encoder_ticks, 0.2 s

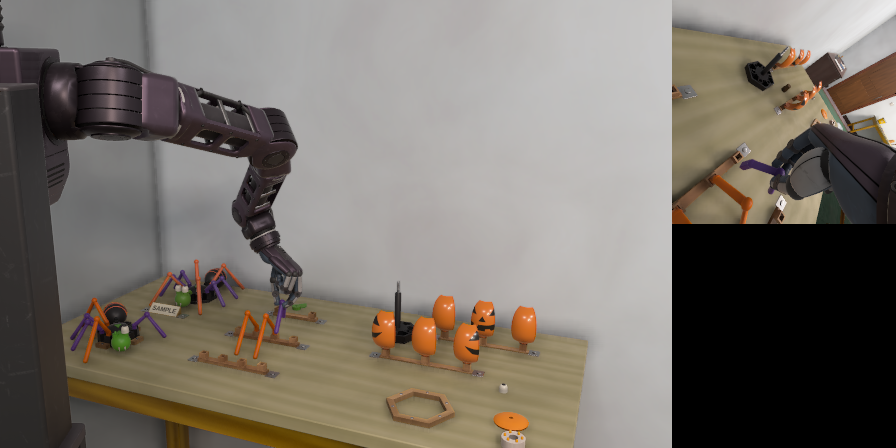R joints 74 45 -119 67 78 -76 135, 443 -380 112, -14 17 -97, -30 -95 -12, 6, tips 12 30 105, 20 48 106, 6 48 105, -8 34 49, -18 34 45. Torso joints 840. Base. Camera -887 -440 611, 97 -4 -24, -4 -100 0
2891,2562,690,2814,2940,1180,3579,6,12,30,105,20,48,106,6,48,105,-8,34,49,-18,34,45,840,0,0,2048

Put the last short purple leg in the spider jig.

2949,2559,642,2904,2898,1178,3570,0,15,40,102,19,43,104,5,44,103,-9,35,48,-18,35,44,841,0,0,2048
